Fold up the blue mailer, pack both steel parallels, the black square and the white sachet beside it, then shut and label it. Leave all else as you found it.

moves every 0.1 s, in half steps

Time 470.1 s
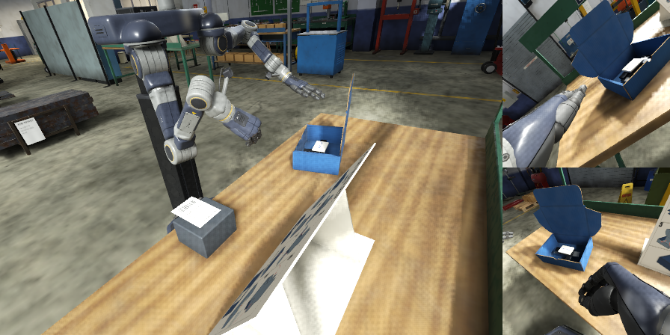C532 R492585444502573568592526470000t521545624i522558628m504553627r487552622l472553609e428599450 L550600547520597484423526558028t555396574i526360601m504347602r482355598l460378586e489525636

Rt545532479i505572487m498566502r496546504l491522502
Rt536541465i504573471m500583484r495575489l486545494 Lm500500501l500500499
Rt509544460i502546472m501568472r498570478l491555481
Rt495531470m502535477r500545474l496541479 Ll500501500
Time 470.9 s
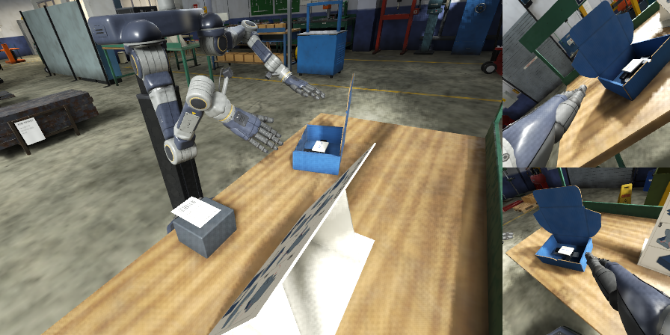C532 R493585444503573569591526468028t556604575i526640601m504654602r483645597l460621588e428599450 L550599546520597484423526558028t556396574i527360601m504347603r482355598l460380588e490525636

R544484489520514496500t499501500 L480446438497504501500
R558482484524518495500 L475434423497504501500l500498497
R558482484526518496500t499501500 L476430421497502501500m500499500e548458458
R557482486525518494500t496501500i500499500 L476430421497504501500
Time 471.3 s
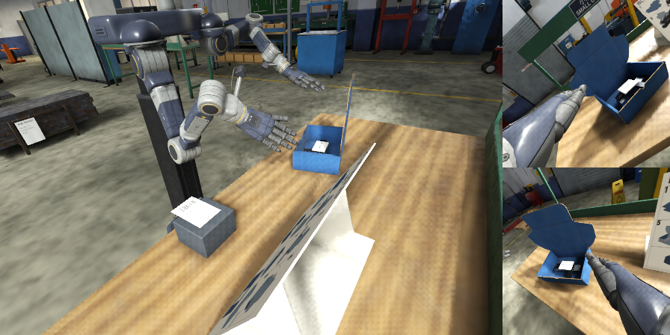C532 R506581441514559580588530462028t555604574i526641600m504654602r483645597l461620589e433597448 L546584529519596482424526559028t556396574i527359601m504346601r482355598l461380588e498518629

R556482488525520494500t498501500 L475432423497504501500e544480456
R558482489524520495500t501500500 L475432425497504501500e543514462
R558482489524520495500i501505494 L475432423496504500500e547520455
R558482489525520494500t502499500 L486436424496504500500e548512447
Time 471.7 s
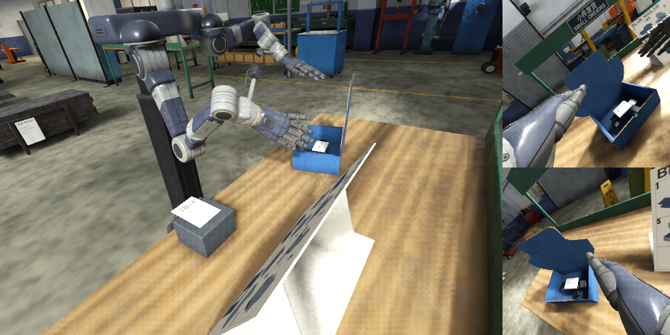C532 R520576439528542586583535456027t555604574i526639602m504654602r483645597l461620589e437595447 L541570512518596479426527561028t556396574i527359601m504346602r482355598l461380588e508517619

R558482489525520494500t499500500 L499442425e546494437
R558484489524518495500t501500500 L519452428
R558486489521516496500t501500500 L541460429500502500500
R557494491515514496500t501500500i500503496 L560474430
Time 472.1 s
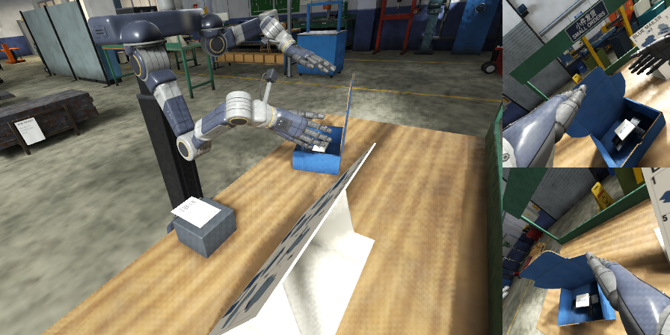C532 R534573437540526588578540453028t557604574i527640601m504654602r483645597l461620589e442593447 L548560496517596479426527562028t556396574i527359601m504346602r482355598l461380588e518514604

R558502493511510496500t499500500 L573486436e530504434
R562510495 L579498441e525506435
R559514496 L579504446e522514442
R536510499500502500500 L552506467e514514460
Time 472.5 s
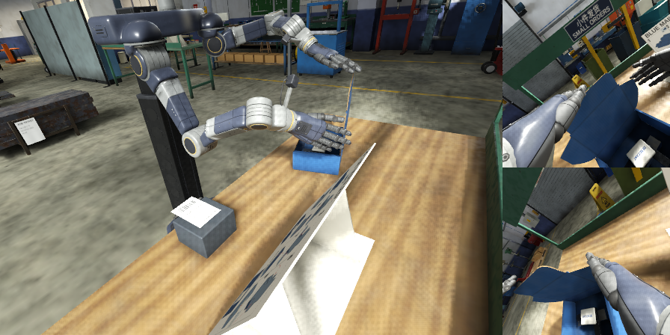C532 R546575435543522588577541452028t555604574i526640601m504654602r483645597l461620588e448590445 L563559484516596479426526562028t556396574i527359601m504346602r482355598l461379588e524515590

L519502491
R497498503 L500498504
hold
hold
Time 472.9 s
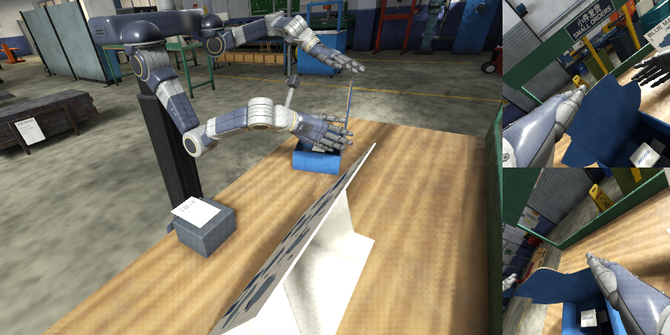C532 R548575436543522587577541451028t555604574i526640601m504654602r483645597l461621588e448590446 L565560483517596478426527562028t556396574i527359601m504346602r482355598l461379588e524516589

hold
R500500500
R499500502
L497498503
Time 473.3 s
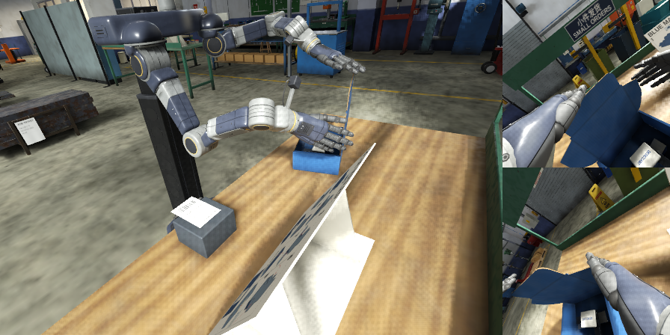C532 R548575435543522587577541451028t555604574i526640601m504654602r483645597l461621588e448590446 L566560483517596478426527562028t556396574i527359601m504346602r482355598l461379588e524516589

hold
hold
hold
L489510504498500499500
L479520508
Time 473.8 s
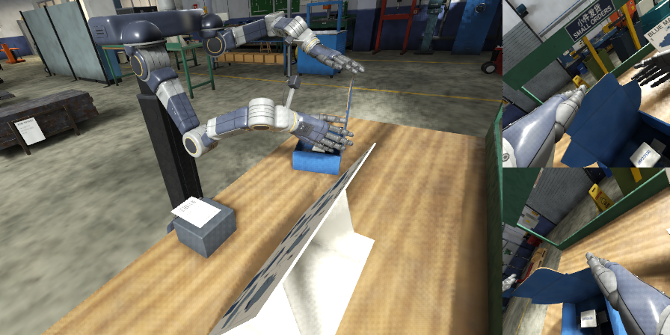C532 R548575435543522587577541451028t555604574i526641601m504654602r483645597l461621588e448590446 L565561483517596478426528562028t556396574i527359600m504346602r482355598l461379588e524517589

L475524511499500497500
L475522511499500497500l500501501
L470522513l499498497
L463522514e498512514
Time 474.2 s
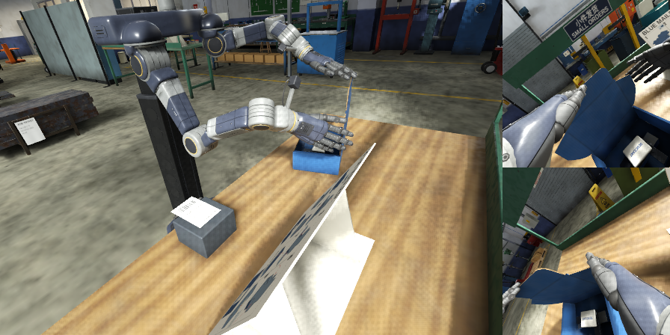C532 R548575436543522587577541451028t555604574i526641601m504654602r483645597l461621588e448590446 L560566485519595477427530562029t556396574i527359600m504345601r482354597l461380589e524520593

L460526517m500500499r500500499e497510516
L460532515m500501501r500501501e498514514
L473540512m500504504r500504504e500520504
L486546507m500506507r501506507e502522501
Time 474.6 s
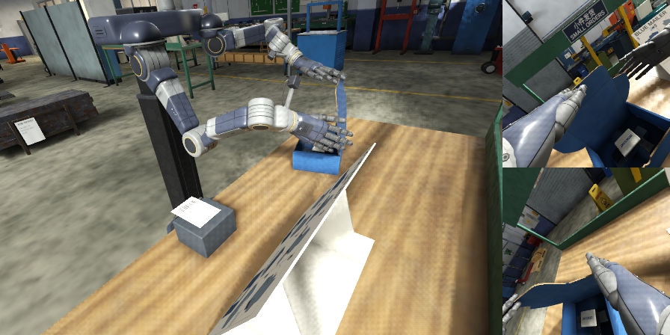C532 R548575436543522587577541451028t555604574i526641601m504654602r483645597l461621588e448590446 L553569488521595475428532561031t556396574i527359600m504341595r482350591l460379588e523523596

Rl500502497 L489556506504500506500m500508510r501508510
L489566506m500510513r501509512l499497496
L489574506m500511515r501511515
L491580505m499513517r501513517l500498497
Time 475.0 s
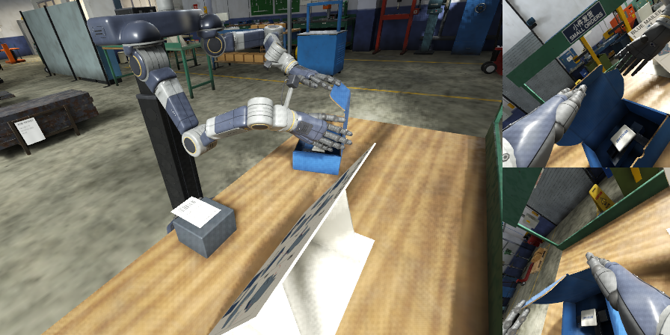C532 R547575436543522587577541451028t555604574i526641601m504654602r483645597l461621588e449590445 L549578489524594474429535561030t556396574i527359600m505343597r483352593l460380588e523531597

R503500499l499502497 L500560500m499508510r500508510e503514488
L499546502i500496495m499510511r500509511l500496494
L504538500i500495493m499510512r500510512l499494492
L505530502m499509510l499496495
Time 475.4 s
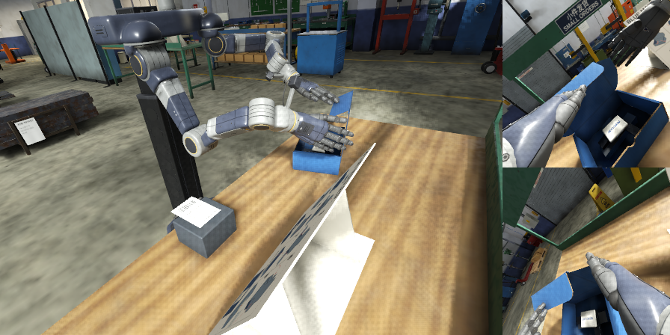C532 R548575436543522587577541451028t555604574i526641601m504654602r483645597l461621588e448590446 L550588489521595475428532561027t556396574i526359601m505348604r483357600l461379588e523537596

L482514529501498507500m499507507r499504503l499498497
L456500559497496512500m499507506r499502502l500501501e476498557
L457488566489492519500m499506505r500502501
L472482558484488526500m499498498r500497496l500498497
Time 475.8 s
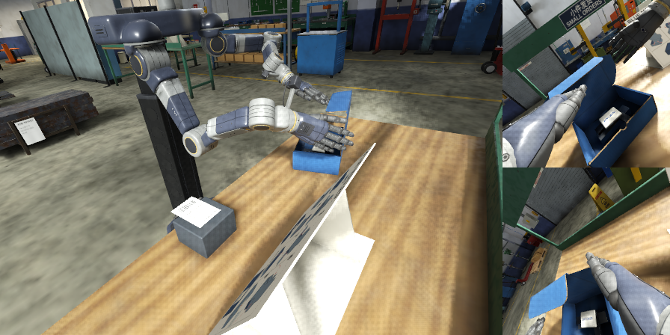C532 R548575436543522587577541451028t555604574i526641600m504654602r483645597l461621588e448589446 L544589498515595472424529558024t556396574i526359600m504356611r482361604l461381590e518538607

L491478544475486535500m500492493r500495494
L506476536471484540500m500492492r500494494
L512476532468482542500e464488550
L510474531466482542500m500498497
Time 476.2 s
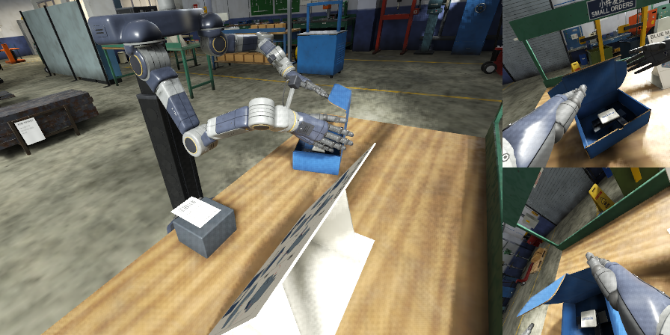C532 R548575436543522587577541451028t555604574i526641600m504654602r483645597l461621588e448589446 L543583506493588452411516543027t556396574i526359600m504349606r482355597l461380589e509537619

L509474533468482542500m500497496
L509476533469482541500
L509478533467480540500
L508478532466480542500
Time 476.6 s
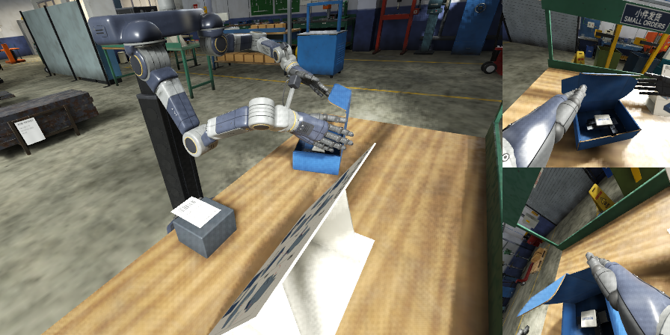C532 R548575436543522587577541451028t555604574i526641600m504654602r483645597l461621588e448590446 L545578512477568430404496527027t556396574i526359600m504349606r482355597l461380589e500537628

L508478530466482542500
L507478529468482542500
L510480526469484541500e466548511
L515482520471484535500
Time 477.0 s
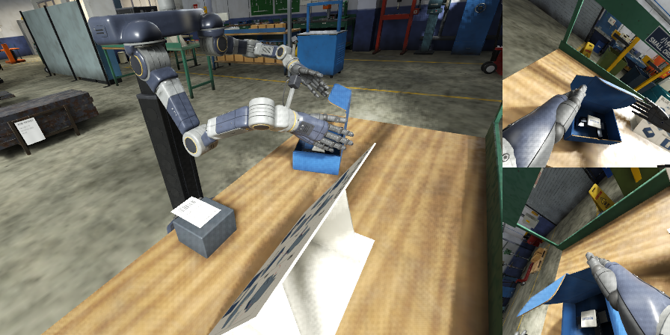C532 R548575436543522587577541451028t555604574i526641600m504654602r483645597l461621588e448589446 L547572518471539412406471518027t556396574i526359600m504349606r482355597l461380589e491546632

L534490507476488529500
L554498492484492521500
L571508473492496512500
L585516457e567512440
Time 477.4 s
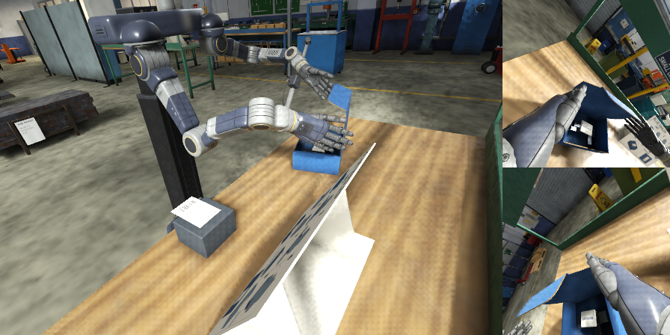C532 R548575436543522587577541451028t555604574i526641600m504654602r483645597l460621588e448589446 L559571516473522406411458516027t556396574i526359600m504349606r482355597l461380588e496554627

L588522445500498500500e570512428
Ri500499500 L580524444e562512425
L546516466e537506451
Ri500503496 L512502488e512502483
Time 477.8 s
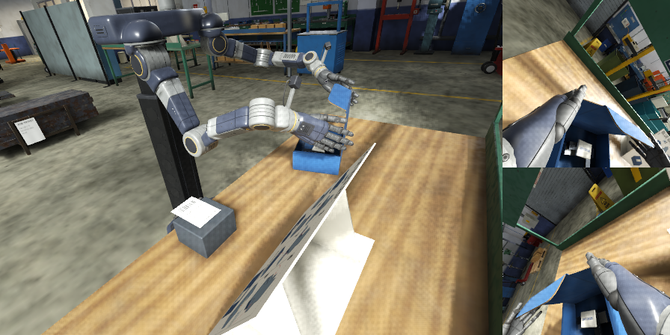C532 R548575436543522587577541451027t555604574i526638603m504654602r483645597l460621588e448589446 L575575506472522406411458516027t556396574i526359600m504349606r482355597l461379588e508556613

L497498501e503498497
hold
hold
hold
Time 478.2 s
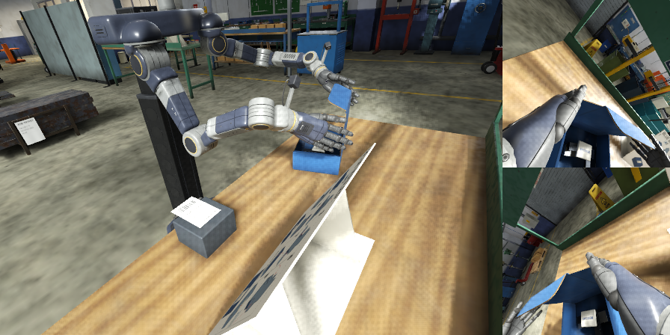C532 R548575436543522587577541451028t555604574i526640601m504654602r483645597l460621587e448589446 L575575506473522406410458516027t556396574i526359600m504349606r482355597l461379588e508556613

hold
L498496499
L496494500
L496496500
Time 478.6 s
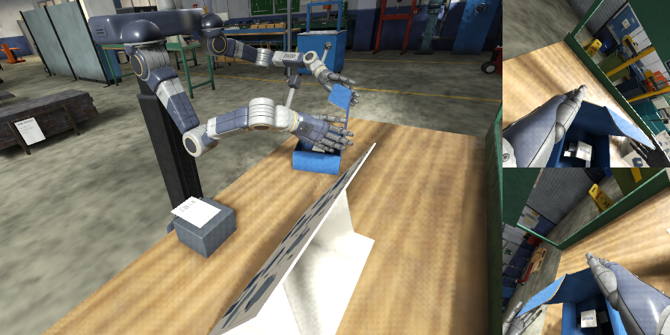C532 R548575436543522587577541451028t555604574i526640601m504654602r483645597l460621587e448589446 L575575506473522406410458516027t556396574i526359600m504349606r482355597l461379588e508556613

hold
hold
R498498519 L485498484
R495498535 L472498474l500501500
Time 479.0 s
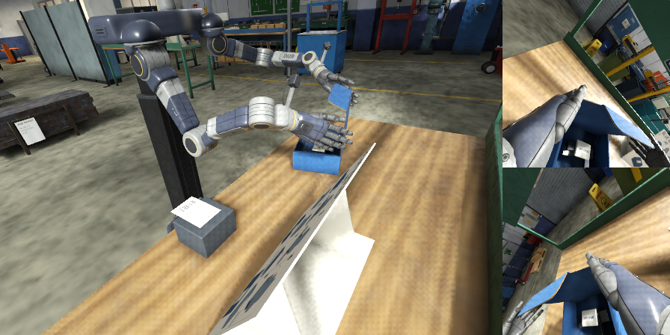C532 R548575438543522587577541451028t555604574i526640601m504654602r483645597l460622587e448590446 L573575504473522406410458516027t556396574i526359600m504349605r482355597l461379588e508556613

R481496533 L464498488
R465496524i501503496 L458496505l499497496
R459500523502500501500i501503496l500502497 L452498509m501498497e483496523
R460502526 L451500506m501498496l499496495e484494521
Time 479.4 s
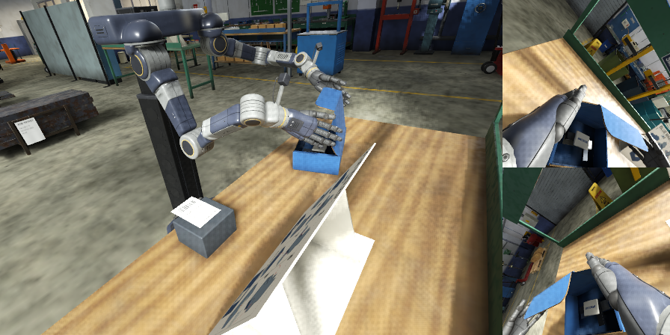C532 R542575443544522587576542451028t555604574i527641600m504654602r483646595l460622587e443594450 L566575505474522406410459515028t556396574i526359600m504348604r482354596l461380589e505554618

R465502530 L451502498m501498496e488492517
R470502537i500499500r499498503l499502498 L452502489m500498495r500502502e495490511
R478502543500498500500 L454502481m500498495r500503503e503486503
R487502544i500503496r500496505l499502497 L458502477m500499497r500504504e509482500
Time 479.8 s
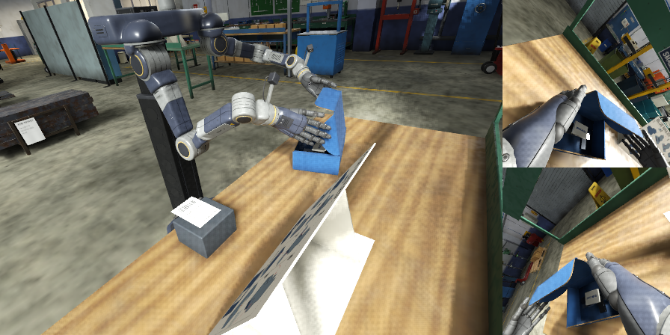C532 R536576452544522587576542450027t555604574i526639602m504654602r482647595l460623585e438598455 L556576502474523406410459515029t556396574i526359600m505347600r482353595l461380588e503551621

R493500541i500505494r500496505 L463500475m500500501r500503504e514480493
R496500538i501505494r500497504l501500500 L468500473m500502503e518476490
R501500538i500503495r501497504l500499501 L474500471m500501502r501503504e523472484
R504500535i500502496r501497503l500499501 L479500469e527470479
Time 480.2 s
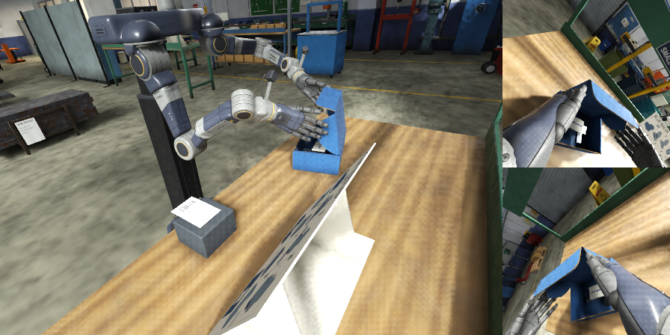C532 R536576459544523587576542450030t555604574i526644596m504655601r482643600l460623585e435599459 L551576497474522406410459515030t556396574i526356597m505346601r482356599l461380588e507544620

R510500531i500501497r501500499 L484498468i500500499m500501502r501500500e526474477
R511500520i500497501 L491498476i500500499m500501501r500499498e520484480
R494498480500496500500i501500498r500502497 L507498514500504500500i501501499e485532509
R478494437498496499500i501499499m501499500 L525494557502504496500i501500498e452570533
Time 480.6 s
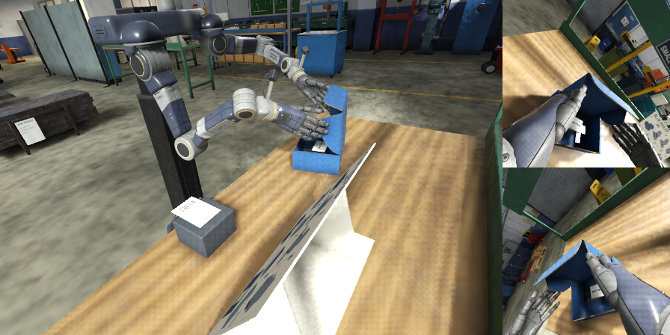C532 R536576458543523587577541451030t555604574i527644595m504654602r483644598l460623585e436599459 L552576498473523406410459515029t556396574i527358598m505347602r482356598l461380588e509542618

R475494423490494498500i501500498m501501498 L532494571505506489500i500499497e448568532
R482500428480490495500i500498503m500499500 L534498561512510483500i500499496e468540516
R497504439468486494500m500500501 L538504541520514474500i500500499e496512498
R511508452458484492500 L538508522525518465500i500499499e514496489
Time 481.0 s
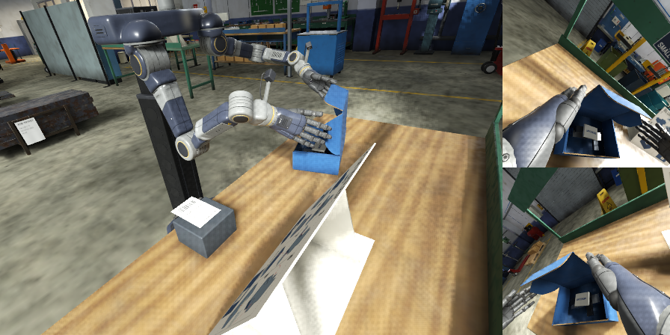C532 R534577444537538585582529451029t555604574i527642597m505654601r483645597l460623585e439596452 L559577510470538412406471519029t556396574i527357597m505347602r482356597l461379588e501551623

R516510464451480491500 L536510512529520460500
R518512469449480490500i500501500 L534510511530522457500
R518512469449480490500 L533512508530522457500
R516512470449480490500 L533512508530520457500
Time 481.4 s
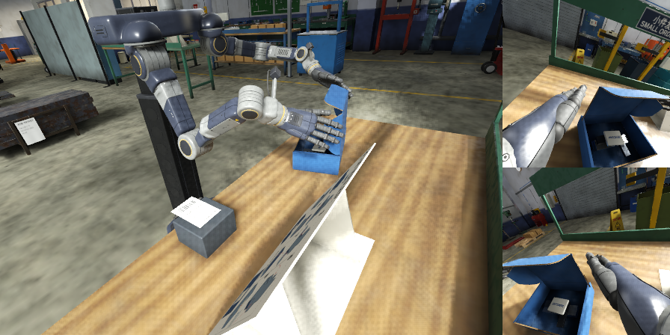C532 R538581436528565570591505459030t555604574i527643597m505654602r483645597l460623585e444592445 L568581513473565429405496531030t556396574i527356597m505347602r482356597l461379588e506548619

R516510470448480490500 L533512508530520457500e524476480
R518512471448480490500 L532512508530520459500
R518514471449480490500 L530512507530520459500
R517514472449480490500 L532514508530520459500
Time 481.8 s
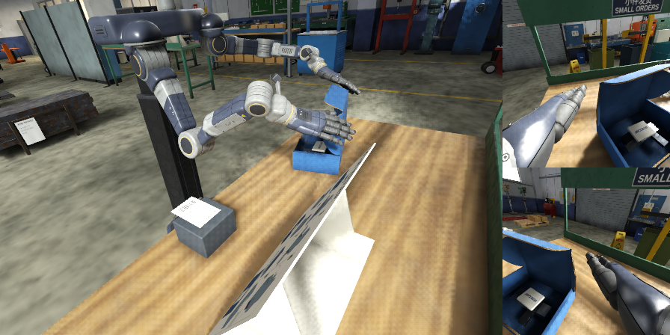C532 R542585428525586544596484476030t555604574i527643597m505654602r483645597l460623585e446588441 L576585515488586450414516548030t556396574i527356597m505347602r482356597l461379588e510544616

R515514472449480490500 L532514508530520457500
R515514472449480490500 L530514507530520457500e516480483
R514514473449478490500 L530514507530520459500l500501501e517480481
R514516473449478490500 L529516509530520459500l500498497e514486484
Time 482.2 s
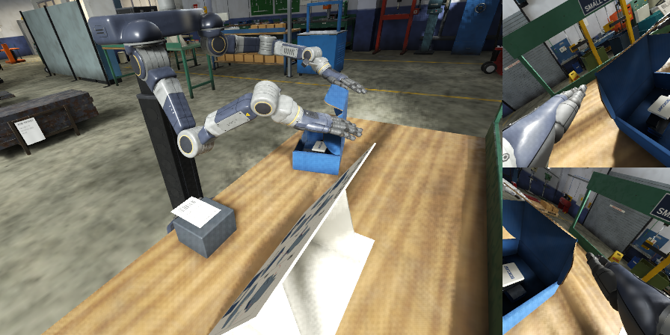C532 R546589421527595513596473501030t555604574i527643597m505654602r483645597l460623585e446587438 L584589518511595472430528566030t556396574i527356597m505347602r482356597l461380589e513541613

R514518473449480490500 L527518508530520459500
R514518473449480490500 L527516508530520459500
R513514482453482492500 L522512505529520460500
R510508493458482492500e488502497 L512508499525518465500
